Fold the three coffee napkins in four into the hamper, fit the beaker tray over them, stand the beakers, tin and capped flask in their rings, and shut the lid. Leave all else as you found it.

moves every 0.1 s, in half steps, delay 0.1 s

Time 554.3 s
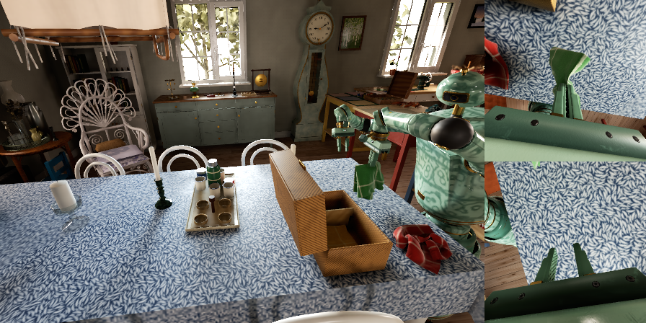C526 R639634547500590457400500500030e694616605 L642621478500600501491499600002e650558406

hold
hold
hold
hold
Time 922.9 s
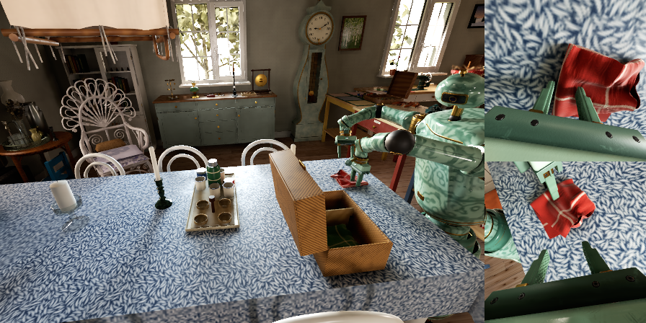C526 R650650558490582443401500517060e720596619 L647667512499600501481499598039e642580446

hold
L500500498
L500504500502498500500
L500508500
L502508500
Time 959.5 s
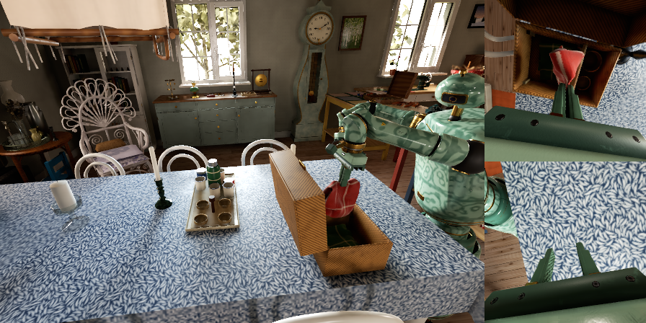C526 R646641550503593463400500491040e702589613 L583609419493600499489501599002e651569389

hold
hold
hold
hold
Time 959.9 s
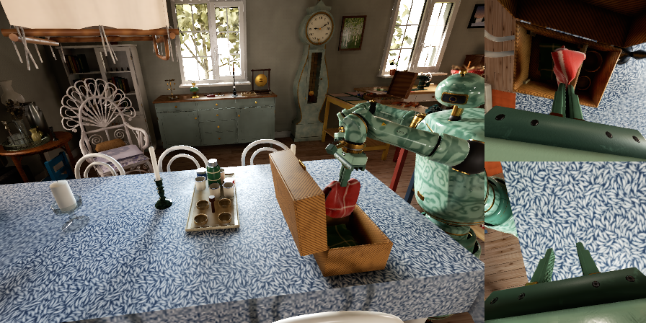C526 R646641550503593463400500491040e702589613 L583609418493600499489501599002e651569389

hold
hold
hold
hold
hold
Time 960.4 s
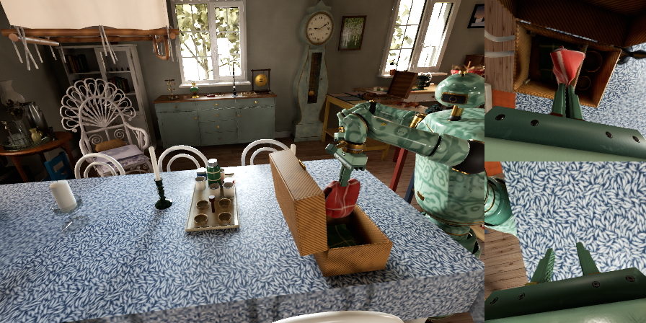C526 R646641550503593463400500491040e702589613 L583609418493600499489501599002e651569389

hold
L502502500
L500514492502500498500
L499526482502500494500
L499532478502500492500
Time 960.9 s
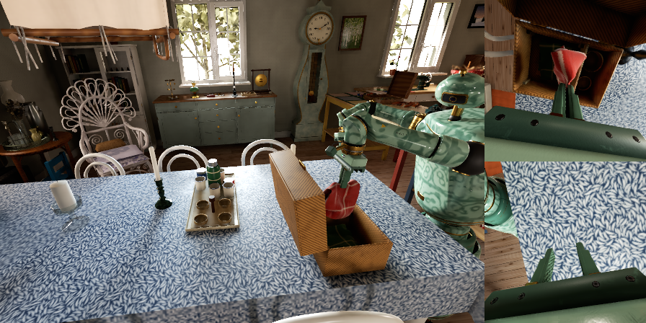C526 R646641550503593463400500491040e702589613 L583611417495600499489500599002e651570388

L499534480502500494500
L500534490
L500532500500500498500
L502532504
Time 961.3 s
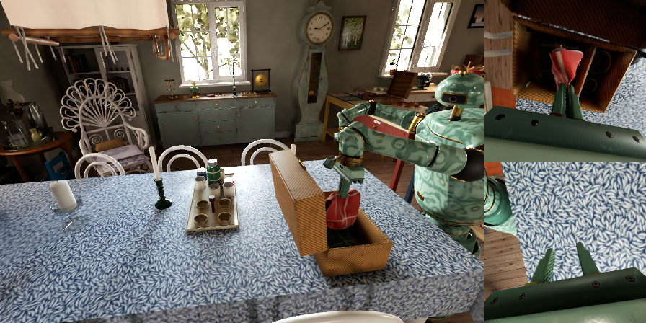C526 R646641550503593463400500491040e702589613 L583618414499600500489499599002e650574387

L500532504500502498500
L500532502
L500530502
L502530500
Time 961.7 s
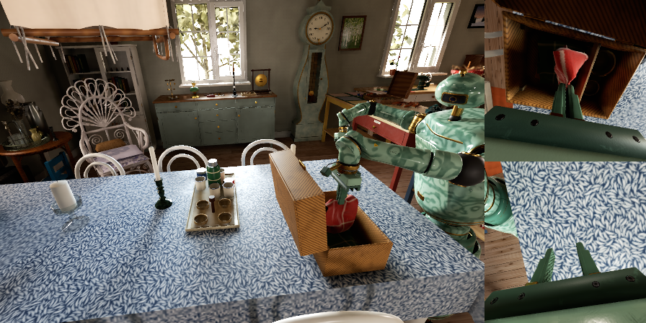C526 R646641550503593463400500491040e702589613 L582626415500600500490500599002e649577387

L502526498
L502516500
hold
hold
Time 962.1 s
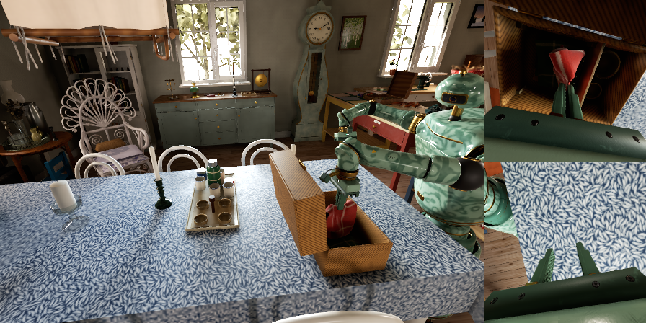C526 R646641550503593463400500491040e702589613 L583631415500600500490500599002e649580386

hold
hold
hold
hold
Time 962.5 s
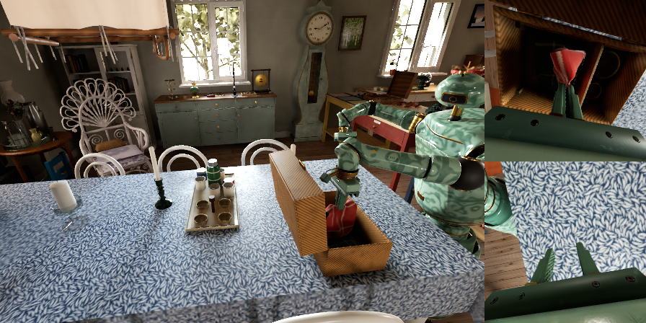C526 R646641550503593463400500491040e702589613 L583630415500600500490500599002e649580386

hold
hold
hold
L500498508
L501498516
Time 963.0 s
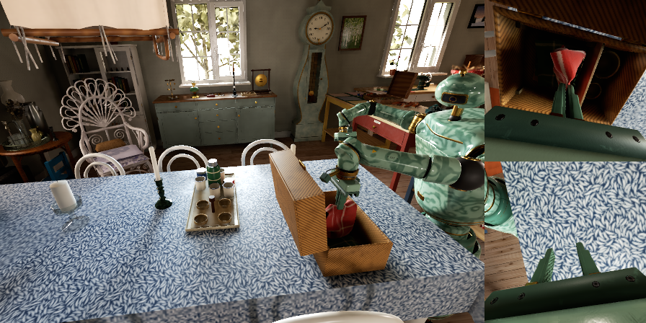C526 R646641550503593463400500491040e702589613 L583630415500600500490500599002e649580386

L499496518500498500500
L499498516
L500504508
L502514500
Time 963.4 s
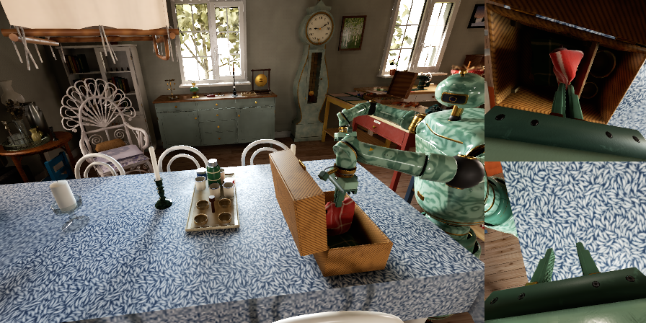C526 R646641550503593463400500491040e702589613 L582630418500600500489500599002e648579388

L502518494
L502518492
L503518488
L503520482
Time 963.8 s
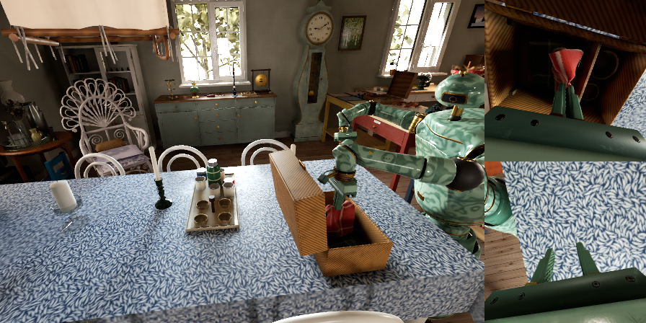C526 R646641550503593463400500491040e702589613 L582634417500600500489500599002e648582386

L503520480
L503520482
L503518482
L503518480
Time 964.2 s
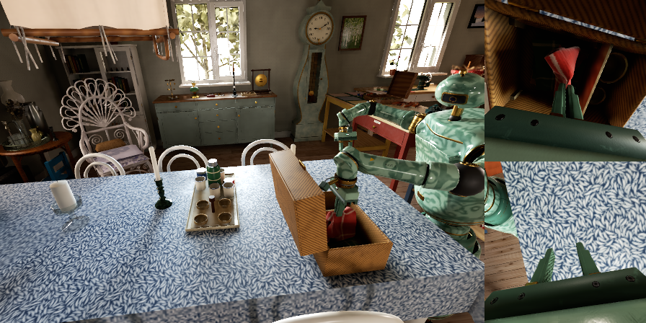C526 R646641550503593463400500491040e702589613 L583638414500600501489499599002e649584384

L503518480498500500500
L503518480
L503516480498500500500
L505514480498500500500
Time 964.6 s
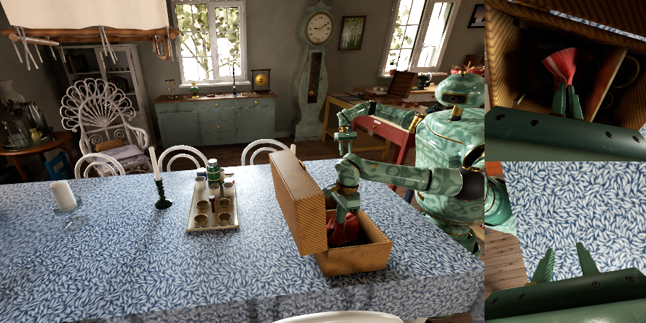C526 R646641550503593463400500491040e702589613 L583643409500600500489500599002e650586381

L505514480496500500500
L503516480
L503518480498500500500
L503516480498500500500
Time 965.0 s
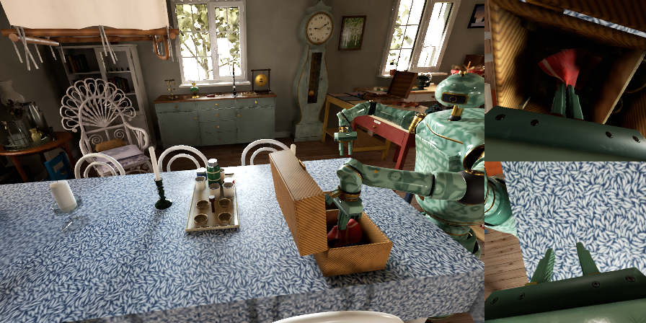C526 R646641550503593463400500491040e702589613 L584646405500600498489502599002e651588380

L503516480496500500500
L503518478
L503520476496500498500
L503518476
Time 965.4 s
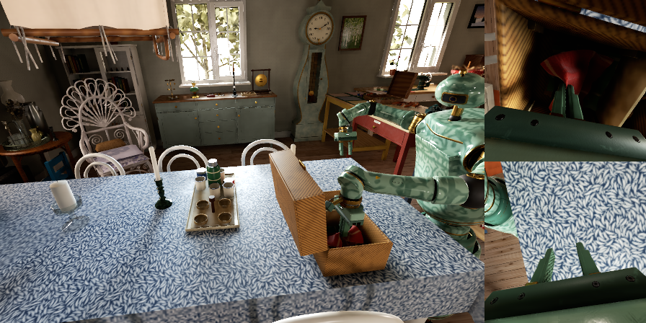C526 R646641550503593463400500491040e702589613 L584650401500600496489504599002e652590378

L503518478496500500500
L505518478
L505518476496500500500
L503518476496500500500
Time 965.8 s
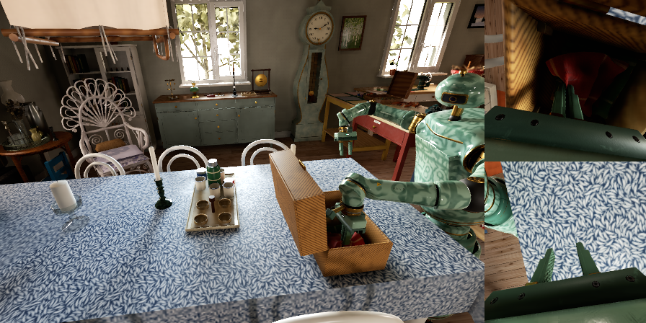C526 R646641550503593463400500491040e702589613 L585655396501600494489507599002e653592377

L503518476496500500500
L503516478494500500500
L503510486
hold
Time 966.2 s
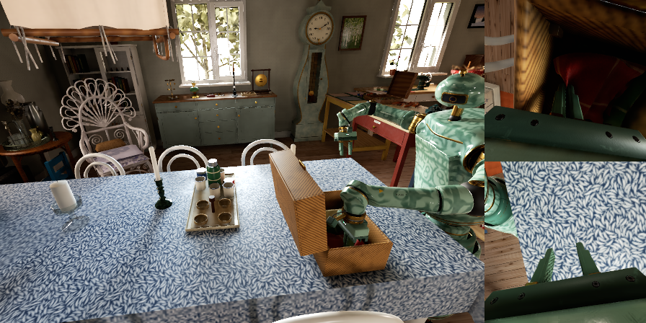C526 R646641550503593463400500491040e702589613 L585659390501599490489510599002e654594376

hold
hold
hold
L502498500500500500516
hold
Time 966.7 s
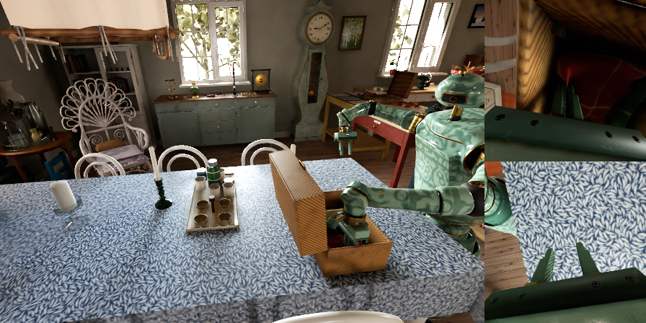C526 R646641550503593463400500491040e702589613 L585659390501599490489510599002e654594376

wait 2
L500500500
hold
L500496500
L502480498500502500500
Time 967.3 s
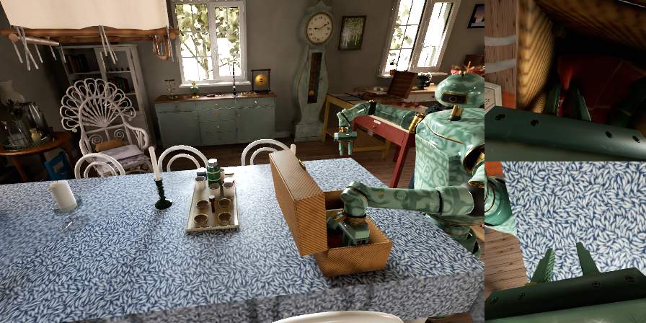C526 R646641550503593463400500491040e702589613 L585659390501599490489510599018e654594376

L504462498
L504452500504502500500e502472498
L504450504506500500500e504474498
L504448506506500500500
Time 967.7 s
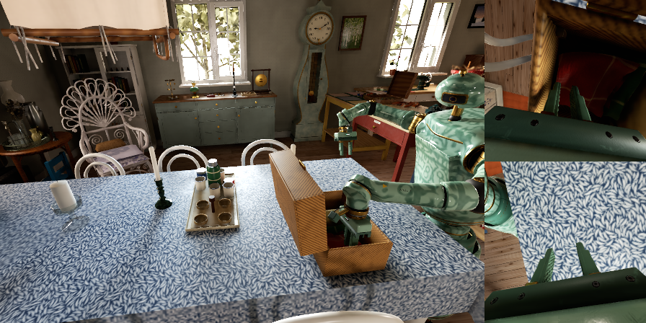C526 R646641550503593463400500491040e702589613 L586651390501600491490509599018e655590375

L506450508506500500500
L507456516506500500500
L509462524504500500500
L511464530504500500500
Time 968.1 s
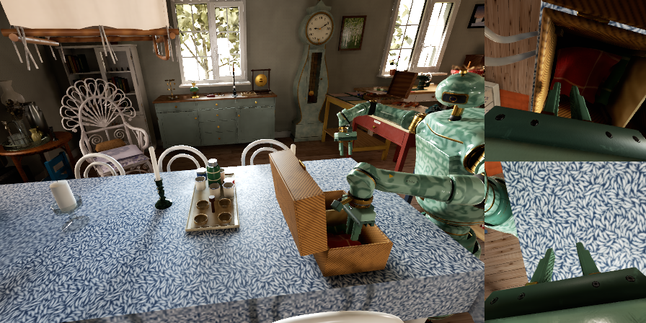C526 R646641550503593463400500491040e702589613 L587641393501600496490504599018e656586374

L511464530504500500500
L513464527504500500500
L511464528504500500500
L511466530504500500500
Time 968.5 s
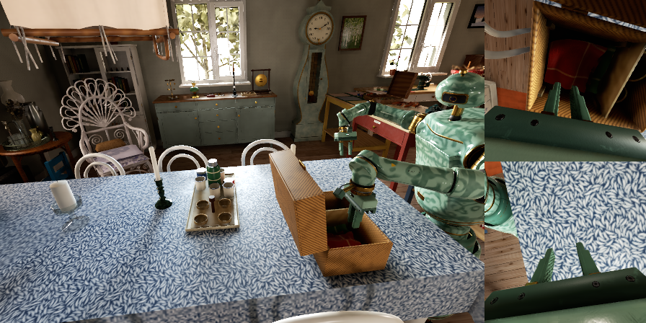C526 R646641550503593463400500491040e702589613 L589633400501600499489501599018e657582374

L511466528
L509478516502500500500
hold
hold
